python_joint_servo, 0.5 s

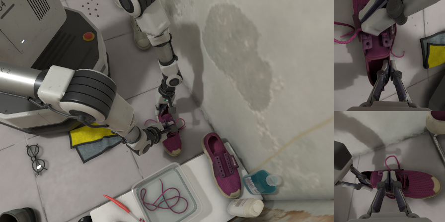R joints 94 -7 84 116 -45 40, 610 -50 96, 36 68 -64, 65 -67 -35, 3. L joints 96 -20 75 53 -30 -88, 539 7 64, -10 -35 -93, -85 -46 27, 4. Torso joints 30. Camera 648 -360 947, -8 40 -91, 95 32 5
right.servo_j([1.648, -0.116, 1.464, 2.024, -0.789, 0.695])
right.gripper.move(0.003)
left.servo_j([1.681, -0.347, 1.309, 0.917, -0.524, -1.530])
left.gripper.move(0.004)
torso.move(0.030)

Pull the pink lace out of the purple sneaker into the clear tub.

right.servo_j([1.683, -0.096, 1.513, 2.010, -0.801, 0.683])
right.gripper.move(0.005)
left.servo_j([1.675, -0.348, 1.308, 0.934, -0.517, -1.559])
left.gripper.move(0.000)
